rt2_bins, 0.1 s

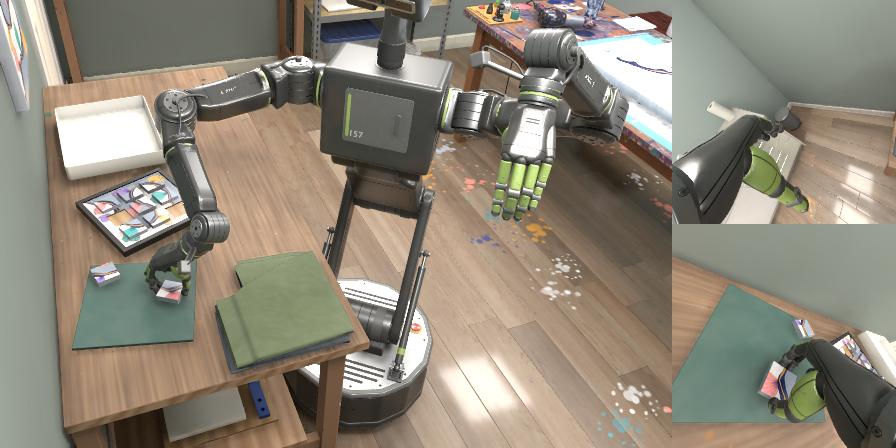R 512 -352 833, 0 1 -100, 10 -99 -1, 47, tips 15 16 124, 24 78 125, 7 79 125, -10 40 62, -21 39 56. L 498 298 1294, 0 0 -100, -100 0 0, 96, tips 15 12 123, 21 -106 124, 4 -106 125, -13 -107 122, -28 -104 102. Base. Camera 1339 241 1871, -74 -19 -65, -30 95 6

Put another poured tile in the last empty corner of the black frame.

0 126 127 136 129 127 126 170 128 125 128 129 129 128 128 129 128 128 128 127 127 127 127 128 128 128 128 128 128 0 128 128 128 128 128 128 128 128 128 128 128 128 128 128 128 128 128 128
